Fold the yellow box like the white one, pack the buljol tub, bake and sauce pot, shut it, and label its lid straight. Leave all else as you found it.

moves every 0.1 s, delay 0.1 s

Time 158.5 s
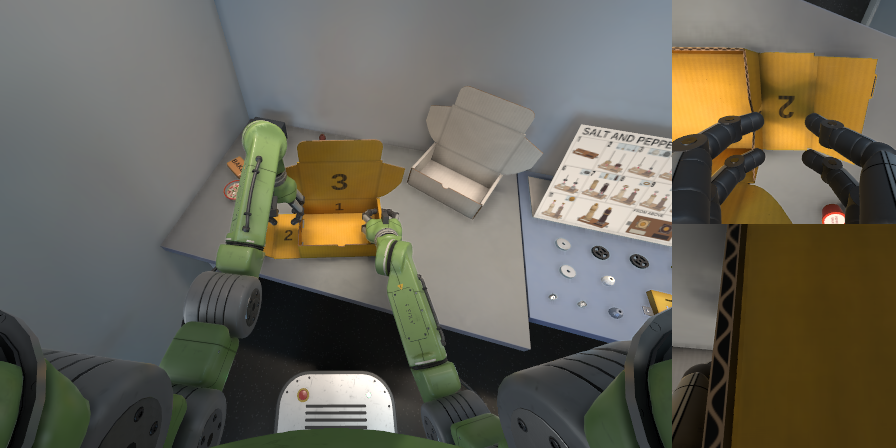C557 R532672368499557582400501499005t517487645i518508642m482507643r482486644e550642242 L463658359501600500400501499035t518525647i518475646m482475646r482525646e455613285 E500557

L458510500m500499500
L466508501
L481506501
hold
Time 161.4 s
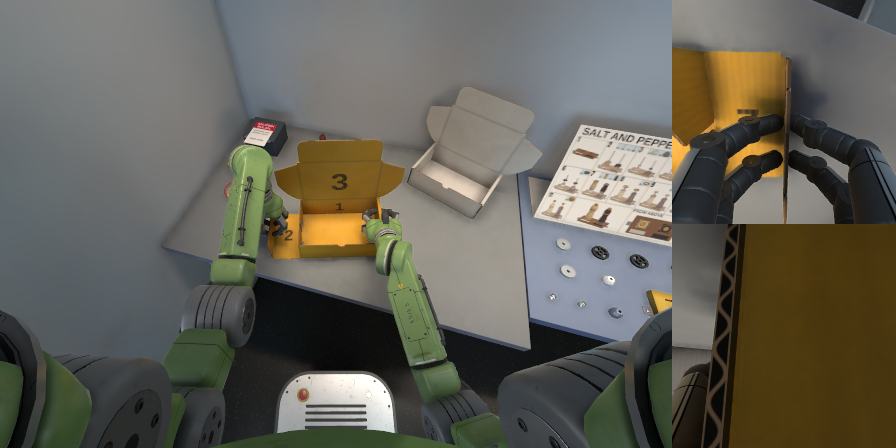C557 R532672368499557582400501499005t517487645i518507642m482507643r482486644e550642242 L456672358499600499400499498003t518510645i518491644m482491644r482510644e453620283 E500557

Lt500501501i500497501m500497501r500502501
hold
Li500500501m500500501r500499500
L500503501t500495498i500507498m500507498r500493498
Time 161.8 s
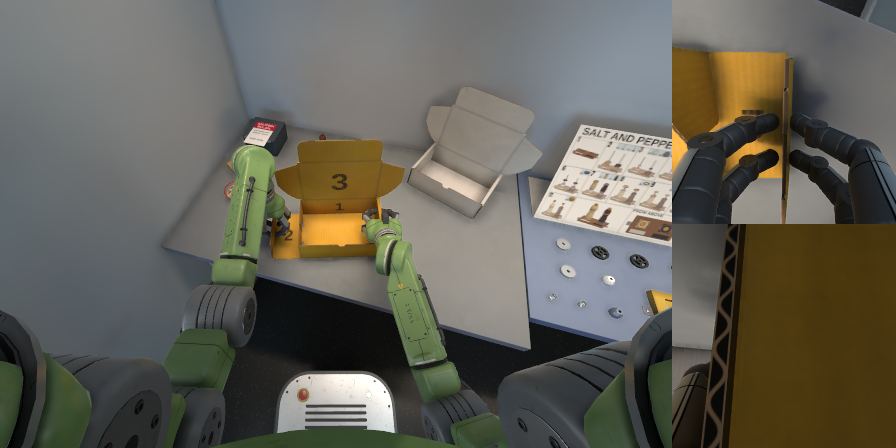C557 R532672368499557582400501499005t517487645i518507642m482507643r482487644e551642242 L457672358500600499400500498008t518512646i518488645m482488645r482512645e453620283 E500557

L499504501t500490495i500514494m500514494r500486494
L498504501t500488495i500515493m500515493r500484493
L498503502t500490496i500512494m500512494r500486494
L498504502m500511495
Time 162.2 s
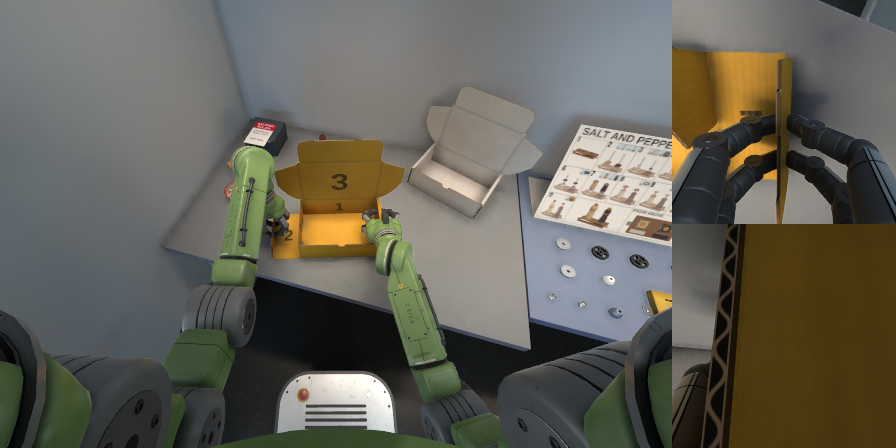C557 R532672368499557582400501499005t517487645i518507642m482507643r482487644e551642242 L456672358500600499400500498000t518508644i518493643m482493643r482508643e453620283 E500557

L498504501
L498505501
L498506501
L498506501
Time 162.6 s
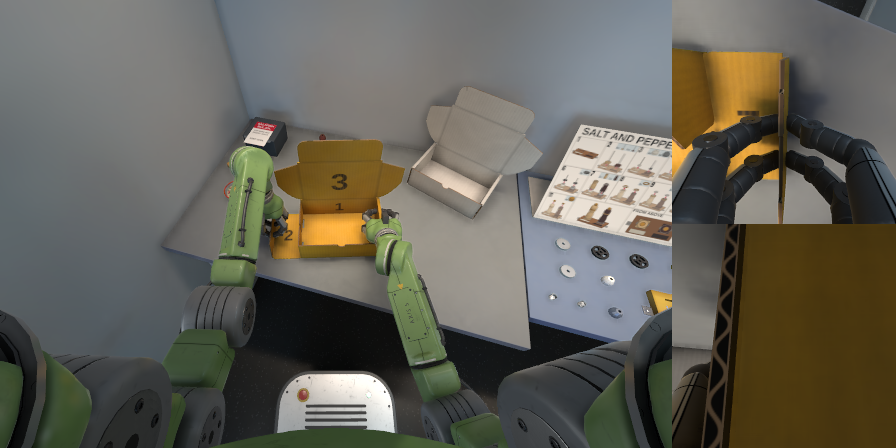C557 R532672368499557582400501499005t517487645i518507642m482507643r482487644e550642243 L455673358500600500400500498000t518507644i518493643m482493643r482507643e453620283 E500557

L498506501
hold
hold
hold
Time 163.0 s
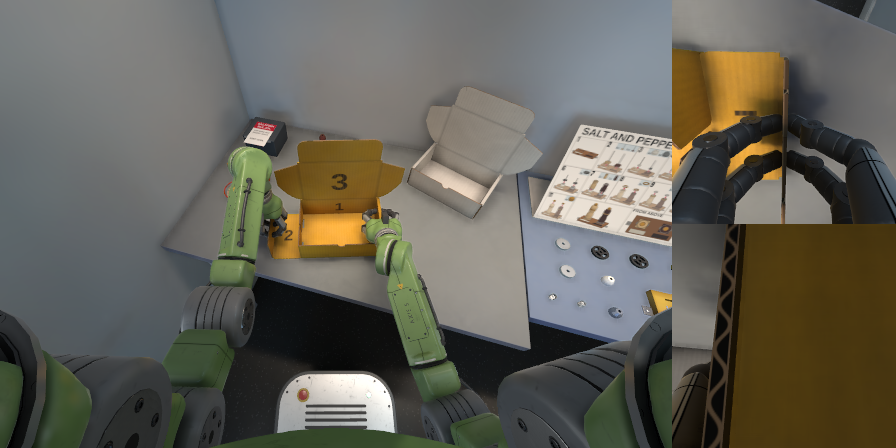C557 R532672368499557582400501499005t517487645i518507642m482507643r482487644e550642243 L455673358500600500400500498000t518507644i518493643m482493643r482507643e452621283 E500557

L500500502
L502493502
L505485502500500502500
L509481502500500505500
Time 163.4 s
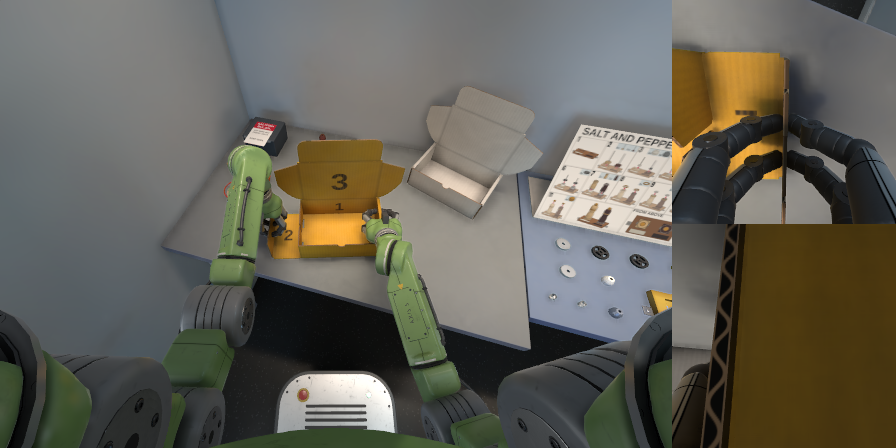C557 R532672368499557582400501499005t517487645i518507642m482507643r482487644e551642242 L455671358500600499400500498000t518507644i518493643m482493643r482508644e453620283 E500557

L514481502500500509500
L517482502500500512500
L520483503499500513500
L522485503499500514500
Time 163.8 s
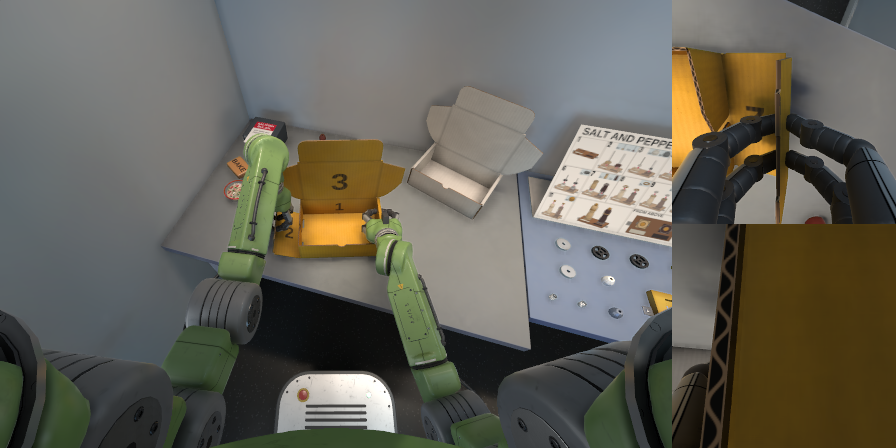C557 R532672368499557582400501499005t517487645i518507642m482507643r482487644e551642242 L460663358487599500401487498000t518507644i518493644m482493644r482507644e457616284 E500557

L524488503500500514500
L524491503500500513500
L523494503499500511500
L522496502499500510500
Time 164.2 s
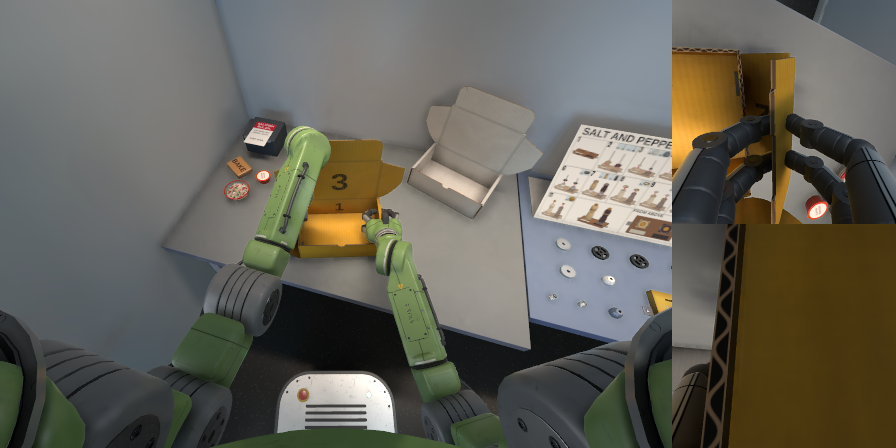C557 R532672368499557582400501499005t517487645i518507642m482507643r482487644e550642242 L469658358467595499405467498000t518507644i518493644m482493644r482507644e465611287 E500557

L518499502500500509500
L514501502500500507500
L509501502
L503501502500500501500
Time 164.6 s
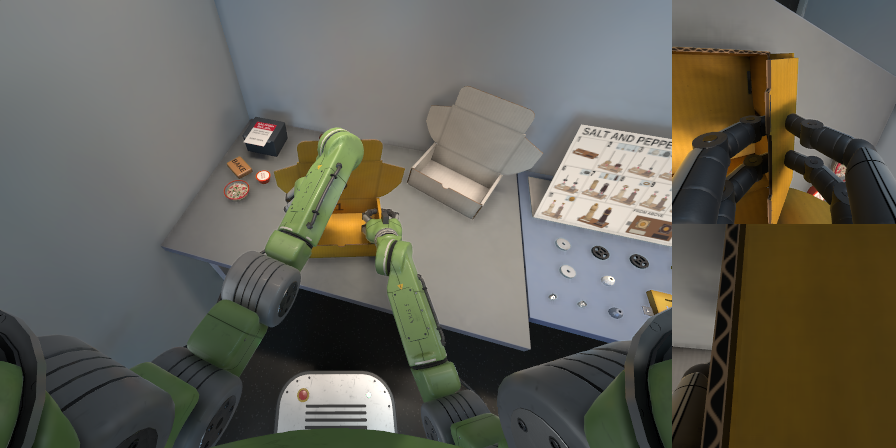C557 R532672368499557582400501499005t517487645i518508642m482507643r482487644e550642242 L476656358455589498411455498000t518507644i518492644m482493644r482507644e472608290 E500557

hold
hold
L490501501500500491500t500493497i500509496m500509496r500490495
L480501501500500483500t500498499i500503499m500503499r500496499
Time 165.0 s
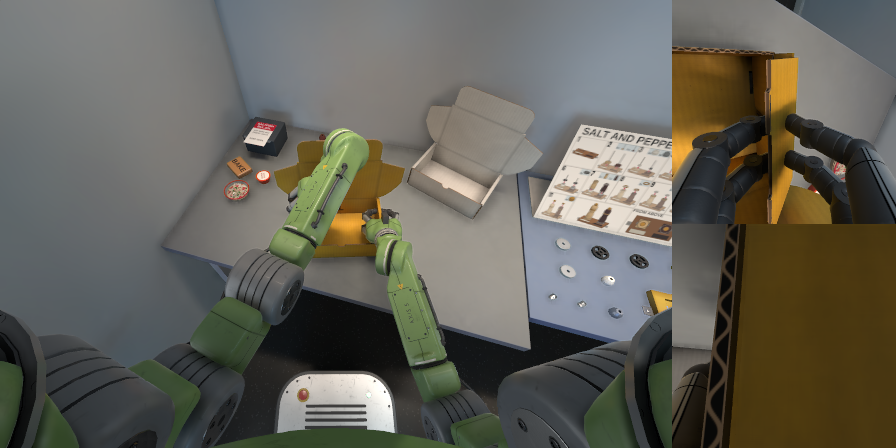C557 R532672368499557582400501499005t517487645i518508642m482507643r482487644e550642242 L477656358454589498411454498000t518507644i518492644m482493644r482507644e473608291 E500557

L473505501500500481500t500501500i500499500m500499500r500501500
L470508501500500481500t500502500m500499500
L471510501500500481500t500502500i500499500m500498500r500502500
L475509501501500482500t500502500i500498500m500498500r500502500
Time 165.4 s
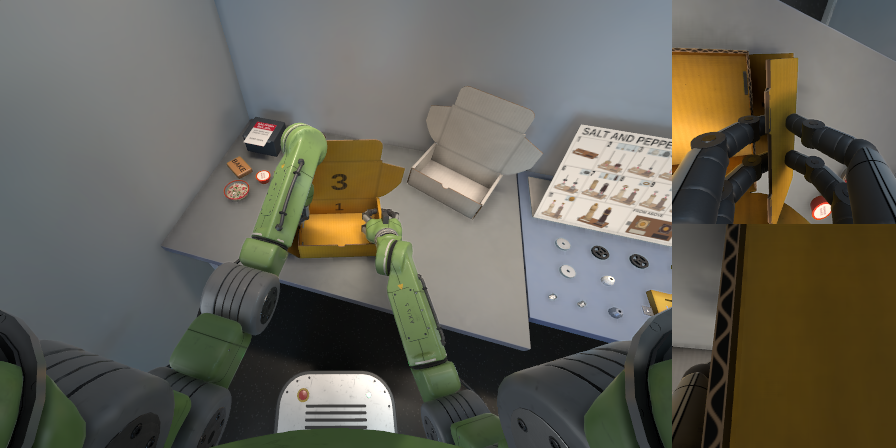C557 R532672368499557582400501499005t517487645i518508642m482507643r482487644e551642242 L467658358478598499402478498002t518508644i518491645m482491645r482509644e462611286 E500557

L480496502502500488500t500507500i500494500m500494500r500507500
L482483503503500494500t500512501i500488501m500488501r500515501
L474479504504500496500t500511502i500489502r500513502
L462484504504500497500t500508501i500491501m500491501r500508502
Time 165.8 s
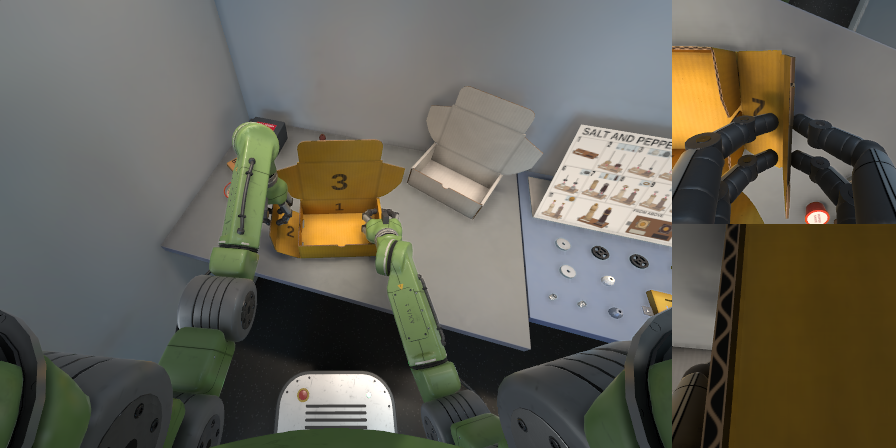C557 R532672368499557582400501499005t517487645i518508642m482507643r482487644e551642242 L459656358497600502400498498014t518516645i518485645m482485645r482515644e454612283 E500557

L455498504504500497500t500504501i500495501
Re501503497 L458511505503500496500m500497501r500501501e484513500
L482523504501500493500
L508528503500500490500
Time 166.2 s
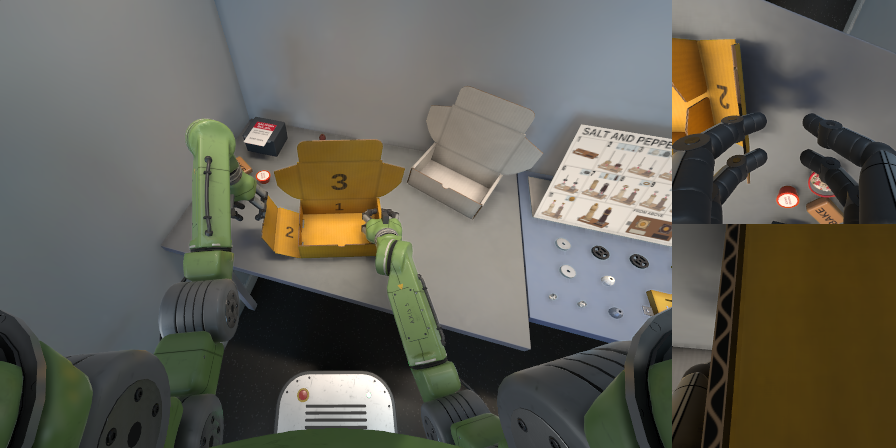C557 R532672368499557582400501499005t517487645i518508642m482507643r482487644e550642242 L441653360504600508400504498031t518524646i518477646m482477646r482524646e447613282 E500557

L524521502499500487500
L531510502499500486500
L532501502500500485500
L532498502500500483500
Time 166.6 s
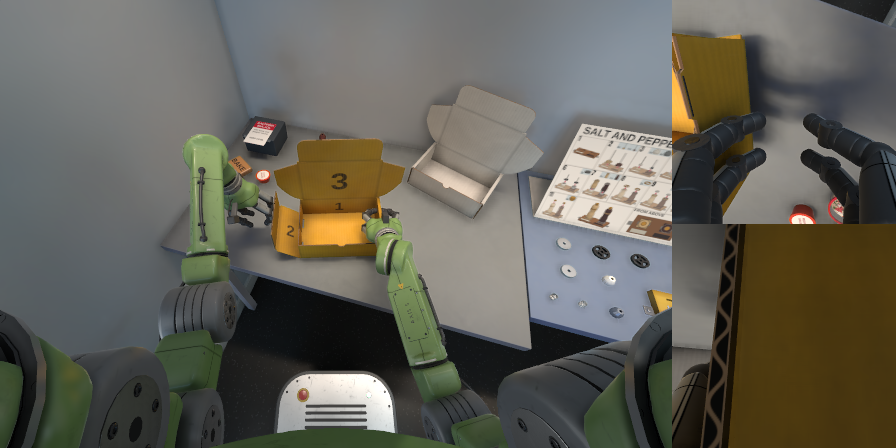C557 R532672368499557582400501499005t517487645i518508642m482507643r482487644e551641242 L449661360522597507402522498031t518524646i518476646m482476647r482524647e446616282 E500557

L532497502500500483500
L533499502500500485500
L533504502500500489500
L532509502500500493500i500497501
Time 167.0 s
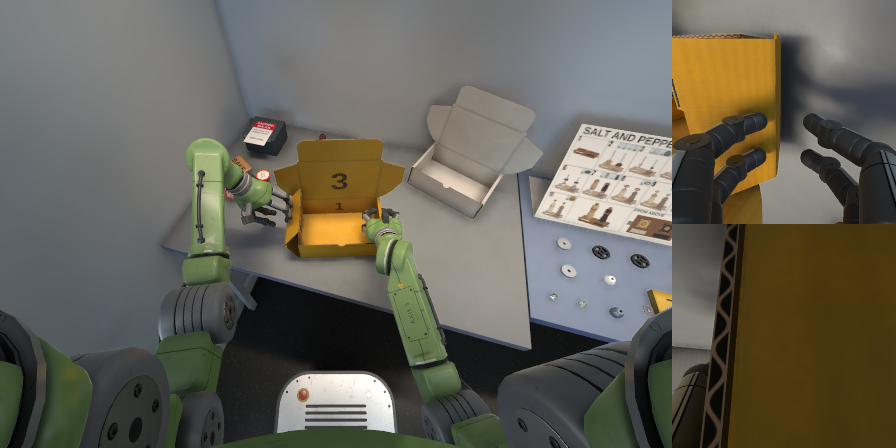C557 R532672368499557582400501499005t517487645i518508642m482507643r482487644e551641242 L464659361544590507410544498030t518524646i518478646m482476647r482524647e447616281 E500557

L525512501499500499500
L518513501498501503500
L510510501
Li500499501
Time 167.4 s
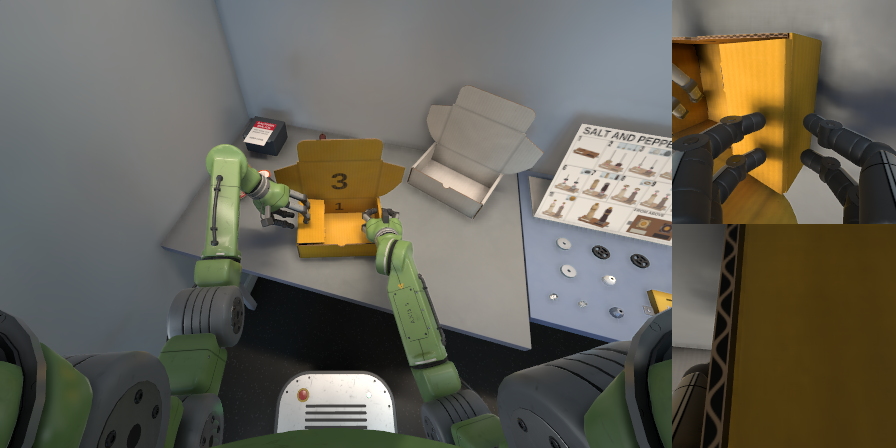C557 R532672368499557582400501499005t517487645i518508642m482507643r482487644e550641243 L475663361548588506412548498032t518524646i518476646m482476647r482524647e449617282 E500557

hold
Li500500501
Lt500502500i500499501m500498500r500502500
L500504502502499505500
L502506502504498509500i500499500
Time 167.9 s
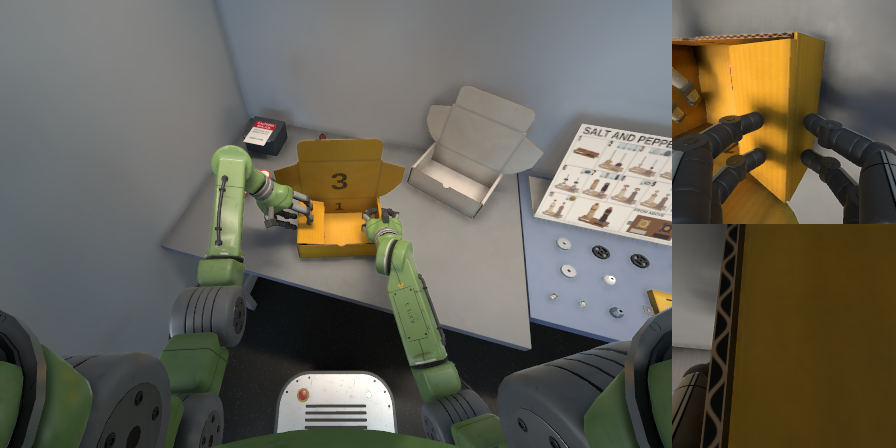C557 R532672368499557582400501499005t517487645i518508642m482507643r482487644e551641242 L476663361547588506412547498034t518524646i518474647m482476647r482524647e450618282 E500557

L503508502506497513500
L503509502508497515500
L503509502510497515500
L502507502512497514500
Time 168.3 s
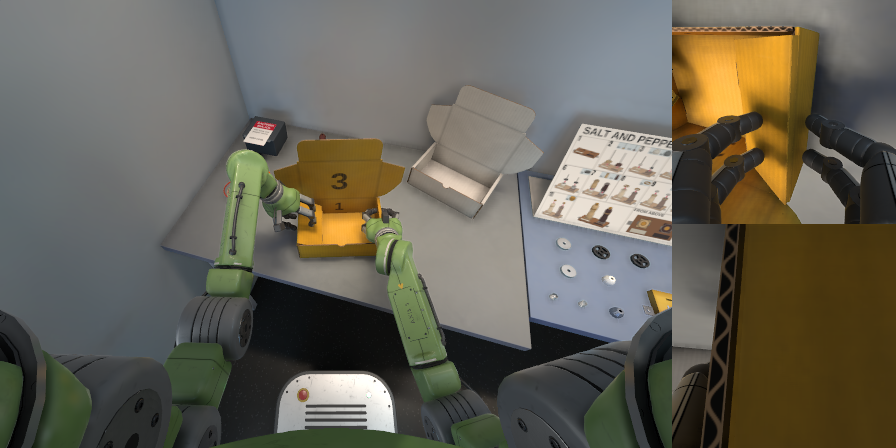C557 R532672368499557582400501499005t517487645i518508642m482507643r482487644e550641242 L477666361532594515406533498036t518526646i518473647m482474647r482526647e453621277 E500557

L501506503513497513500
L501506503513497512500
L501506503514497511500
L501506503515498510500i500501500
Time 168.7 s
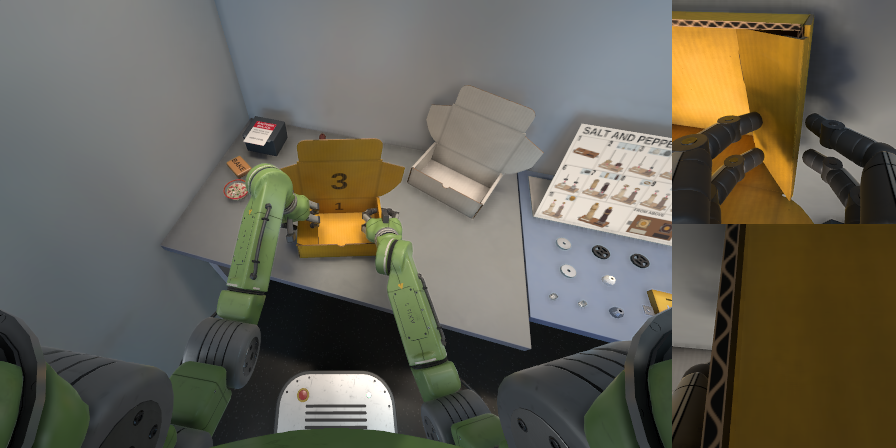C557 R532672368499557582400501499005t517487645i518508642m482507643r482487644e550641243 L477668362514593533401515498036t518526646i518474647m482474647r482526647e455626269 E500557

L500506503517498508500
L499505503518499506500
L499505503518499505500
L499505503518499504500
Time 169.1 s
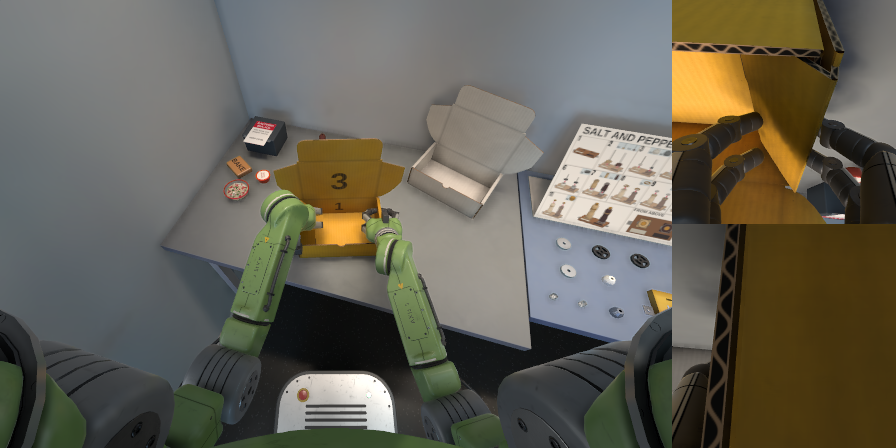C557 R532672368499557582400501499005t517487645i518508642m482507643r482487644e550641243 L478669363503584554400505498036t518526646i518474646m482474647r482526647e455631257 E500557

L499505503516499504500
L499504503513500503500
L499503502508500502500
hold
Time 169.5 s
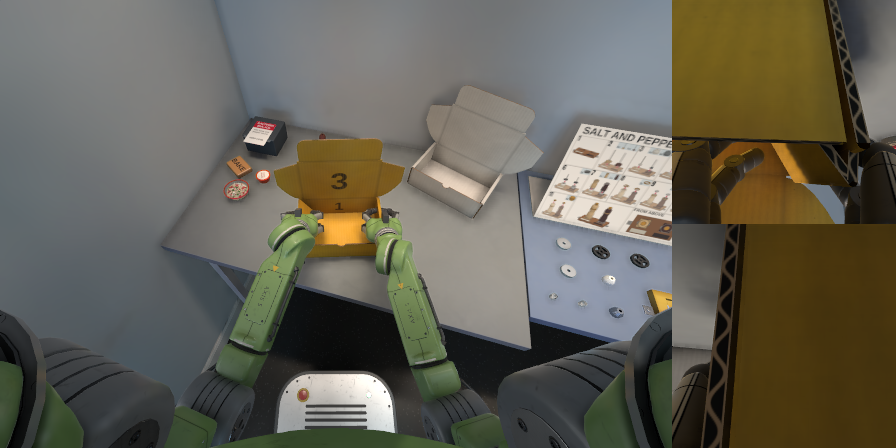C557 R532672368499557582400501499005t517487645i518508642m482507643r482487644e550641243 L478670364499570572400501498036t518526646i518474646m482474647r482526647e452635248 E500557

hold
hold
hold
L499502503501500500500t500498500m500503500r500497500
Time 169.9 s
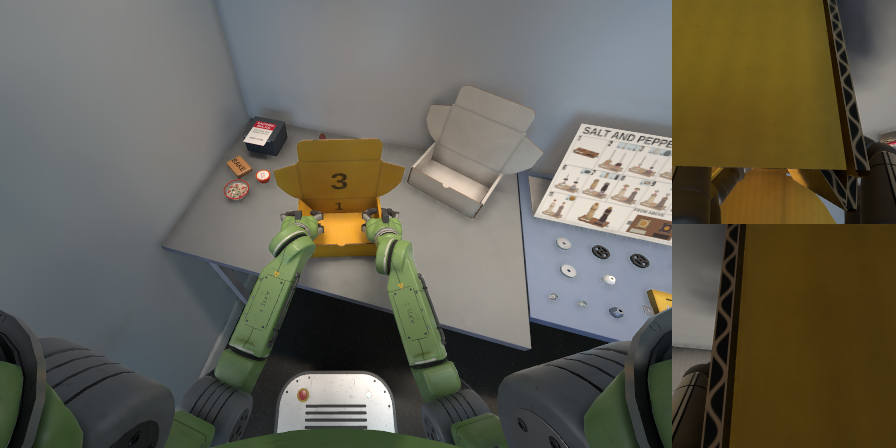C557 R532672368499557582400501499005t517487645i518508642m482507643r482487644e550641243 L478670364499568574400500498036t518526646i518474646m482474647r482526647e452635247 E500557

L498502503502500500500t500495500i500500501m500505500r500495500
L497503503503500500500i500500501m500505500r500495500
L497503503504500501500t500496500i500501500m500505500r500495500
L497503503504500501500t500496500i500501499m500505500r500495500
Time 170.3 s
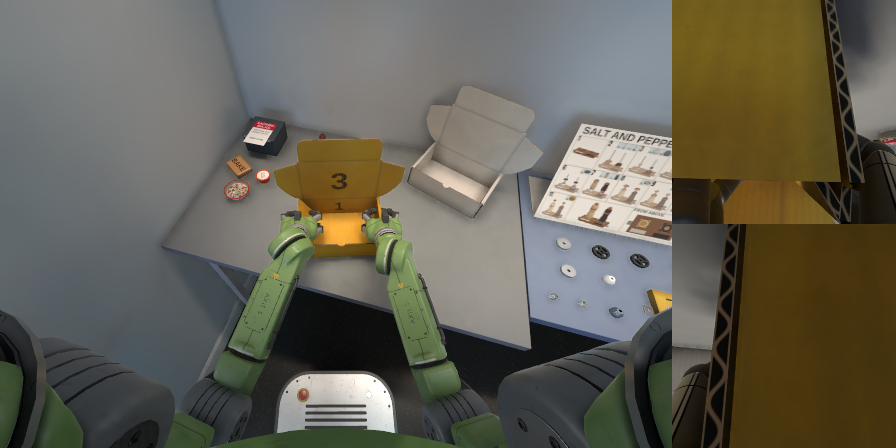C557 R532672368499557582400501499005t517487645i518508642m482507643r482487644e550641243 L477670365499566575400501498033t518522646i518473647m482478647r482522647e451636246 E500557

L498502503504500500500t500496500m500505500r500495500
L497502503504500500500t500496500i500501500m500505500r500495500
L497503503504500500500t500496500i500500501m500505500r500495500
L497503503503499500500t500496500m500505500r500494500
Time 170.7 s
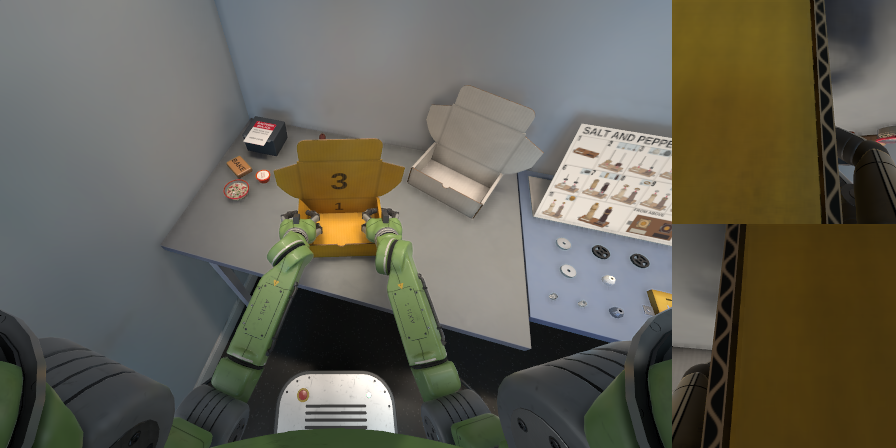C557 R532672368499557582400501499005t517487645i518508642m482507643r482487644e550641243 L476670365499561579400500498029t518517646i518472646m482483647r482517647e451636244 E500557

L497502503502499500500t500496500i500501500m500505500r500499500
Lt500496499i500509498m500509497r500492497
L499503503501500501500t500488494i500524492m500522489r500480490
Lt500480489i500536485m500534480r500469482
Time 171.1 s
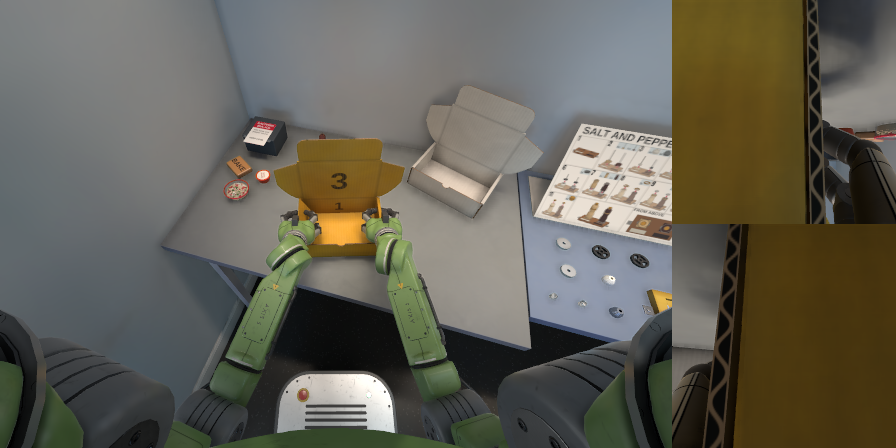C557 R532672368499557582400501499005t517487645i518508642m482507643r482487644e550641243 L476670365499558581400501498027t518514647i518470647m482485648r482514647e450637242 E500557

Lt500479488i500536485m500535479r500467480
Li500532486
Li500530487m500533480r500469482
hold
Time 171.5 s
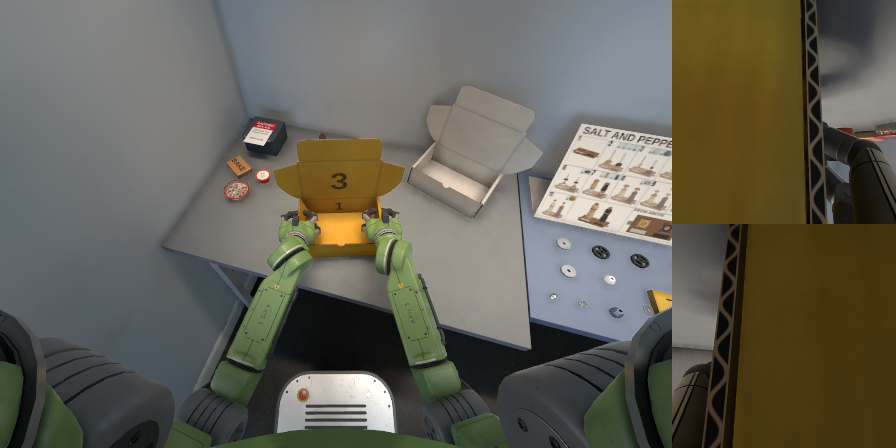C557 R532672368499557582400501499005t517487645i518508642m482507643r482487644e550641243 L475671365498558581400499497018t518511645i518477645m482488646r482511645e450637243 E500557

hold
Lt500477487i500535483m500538475r500465477
Lt500476486i500536482m500539474r500464476
Li500536482
hold
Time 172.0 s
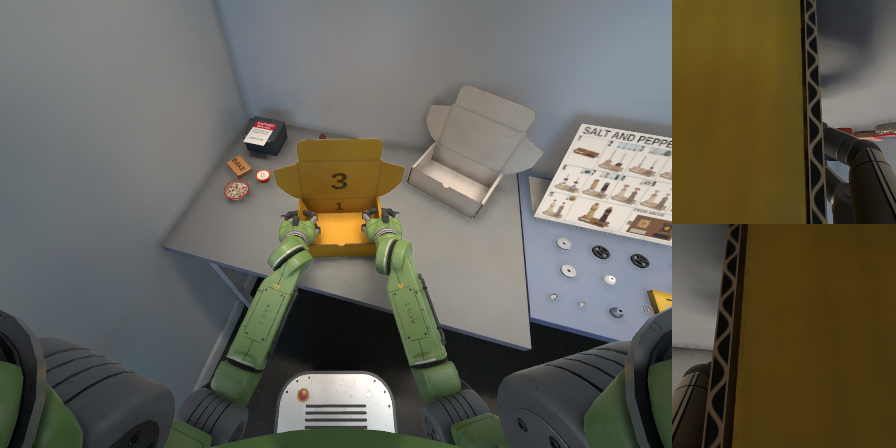C557 R532672368499557582400501499005t517487645i518508642m482507643r482487644e550641243 L475671365497558581400499497017t518511645i518477645m482488646r482511645e450637243 E500557

Lr500464476
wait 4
L499500502
hold
hold
L499502502t501481490i500529487m500533480r500470483
L499504502t501484492i500525490m500529483r500474486
L500506502t500486493i500521492m500526486r500477488
L499508502500500500500t500488494i500519493m500524487r500479490
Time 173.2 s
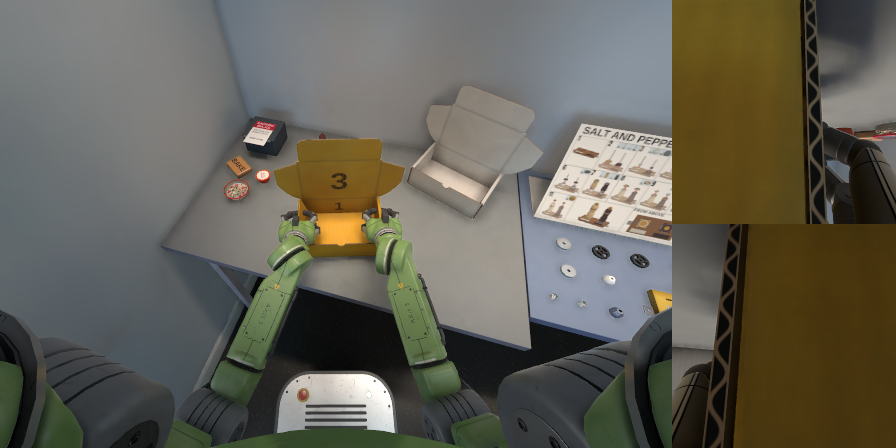C557 R532672368499557582400501499005t517487645i518508642m482507643r482487644e550641243 L475671365497558581400499497017t518511645i518477645m482488646r482511645e450637243 E500557

L499510502500499500500t500489495i500517494m500522489r500481491
L499512502t500490496i500515495m500521490r500482492
L499514502500499500500m500520491r500483493
L499516502500498501500t500490496i500516495m500519492
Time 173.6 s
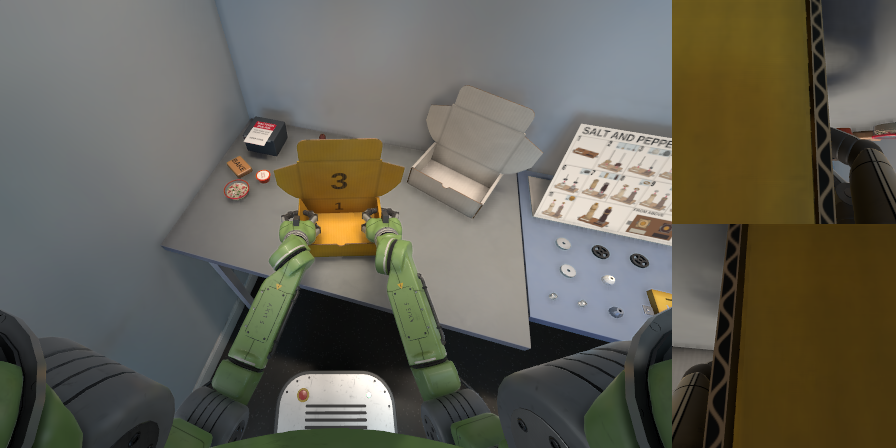C557 R532672368499557582400501499005t517487645i518508642m482507643r482487644e550642243 L475671366497558581400499496018t518512645i518477645m482488646r482511645e450637244 E500557

L499519502500498502500t501491496i500515495m500518492
L499521502500498502500r500484493
L499523502m500517492
L499526502500498501500
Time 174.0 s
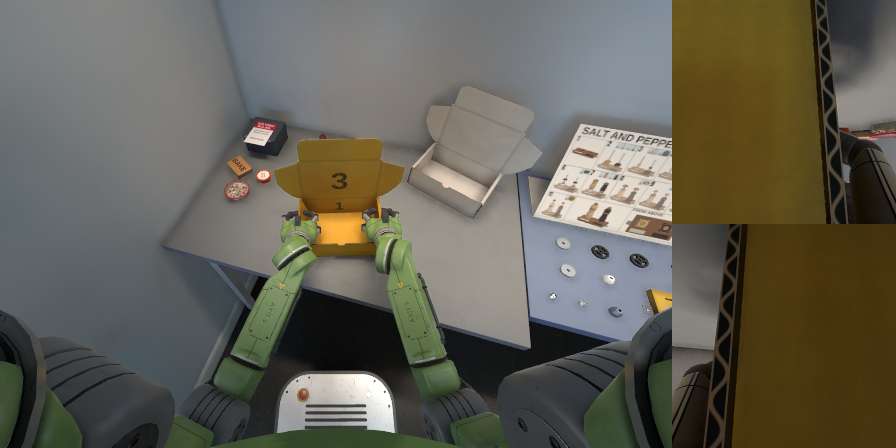C557 R532672369499557582400501499005t517487645i518508642m482507643r482487644e550642244 L476672366494558581400497494016t518511645i518479645m482488646r482511645e451637245 E500557

Li500511496
hold
hold
hold
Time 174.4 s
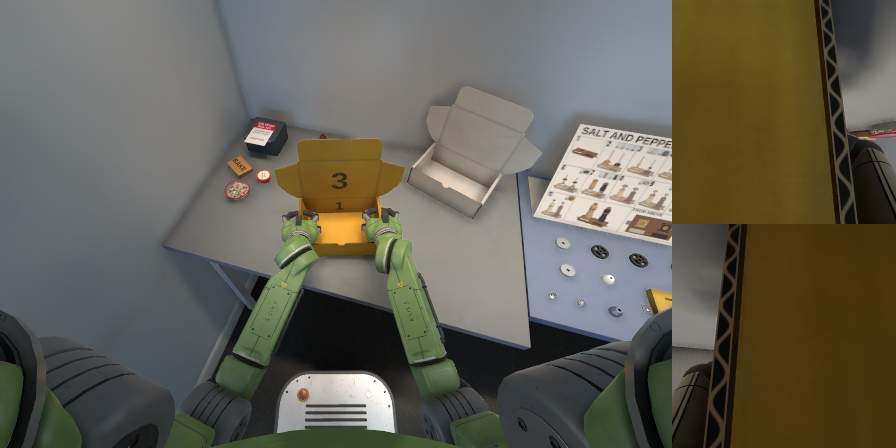C557 R532672369500557582400501499005t517487645i518508642m482507643r482487644e550642245 L476672367493558581400497494014t518511644i518481645m482489645r482511645e451637247 E500557

L499527501t501485493i500519492m500525487r500476488
L499528501t501479489i500528486m500533480r500468481
Li500528486r500467481
Lt501479489
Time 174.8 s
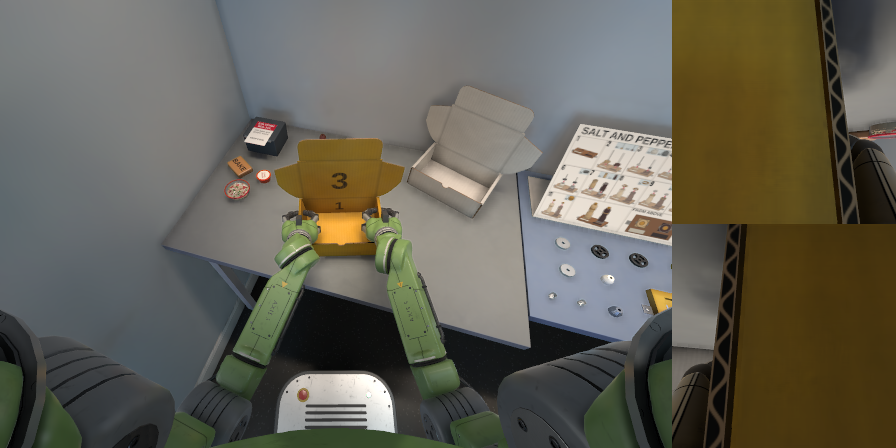C557 R532672370500557582400501499005t517487645i518508642m482507643r482487644e550642245 L476672367492558581400496493010t518511644i518485644m482490645r482511644e451637247 E500557

L499527501501499500500
hold
hold
L499530501t501481491i500522489m500530483r500470484
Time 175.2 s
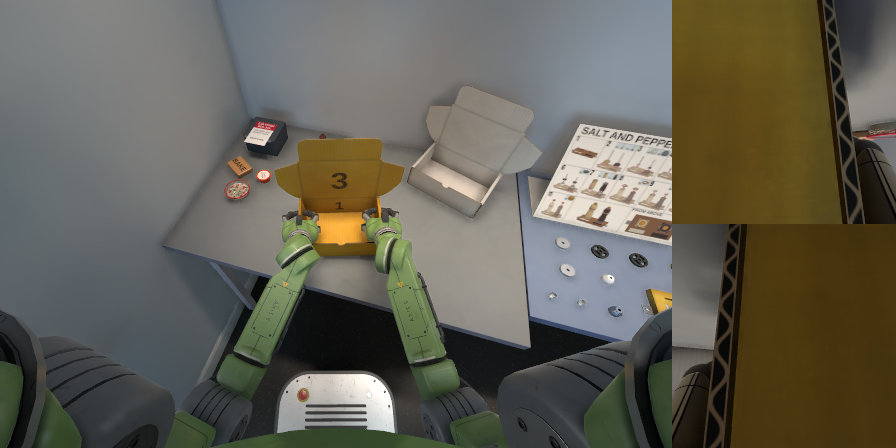C557 R532672370500557582400501499005t517487645i518508642m482507643r482487644e550642245 L476672367492558581400496493009t517511644i518486644m482490645r482510644e452637247 E500557

L499532501501499500500t501484493i500517492m500526486r500474487
Lt501487494i500514493m500522488r500477489
Lt501488495i500511495m500520490r500480491
Lt501489496i500509496m500518491r500481492
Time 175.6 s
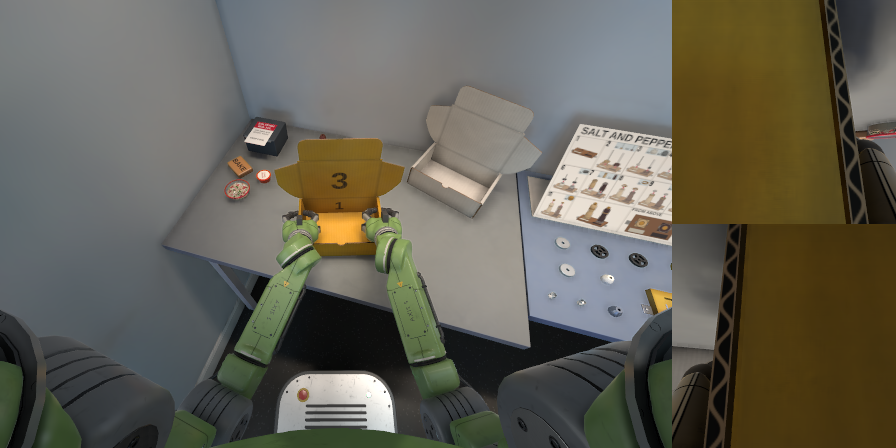C557 R532672370500557582400501499005t517487645i518508642m482507643r482487644e550642246 L476672367491558581400496492008t517511644i518486644m482490645r482511644e452637248 E500557

Lt501490496i500508496m500517492r500482493
Lt501491497i500507497m500516493r500483494
Li500506497r500484494
Li500505497m500515493
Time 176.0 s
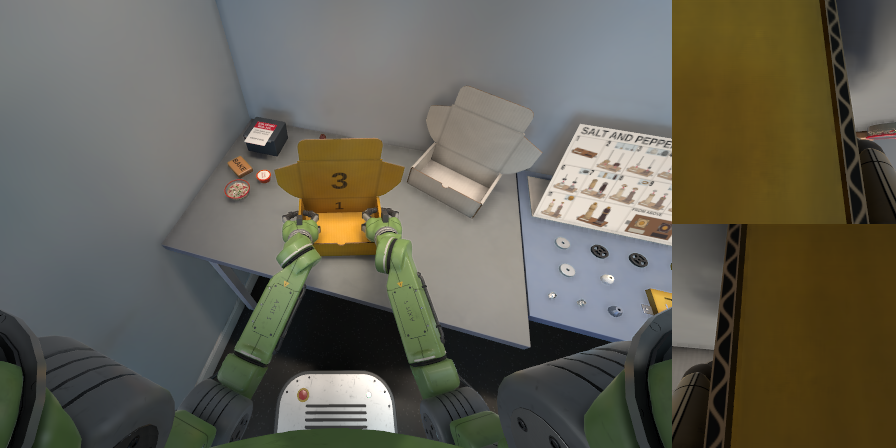C557 R532672370500557582400501499005t517487645i518508642m482507643r482487644e550642246 L476672367491559581400496492009t517511644i518487643m482490645r482511644e452637248 E500557

L499531501t501491497
Li500504498m500514494r500485494
Lm500515494r500484494
L499531501t502483492i500515493m500525486r500474486
